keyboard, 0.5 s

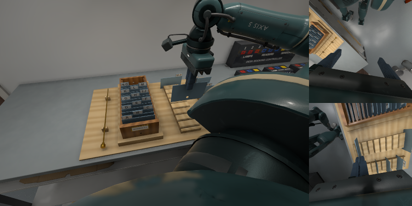R 116 268 361, -1 100 0, -20 0 98, 1. L -318 -16 -8, 0 100 0, -69 0 -72, 110. Base. Head -46 44. Camera 496, 0 70 72, 100 0 0

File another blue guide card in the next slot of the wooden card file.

R> a95 r4 w74 k1 j3 x1
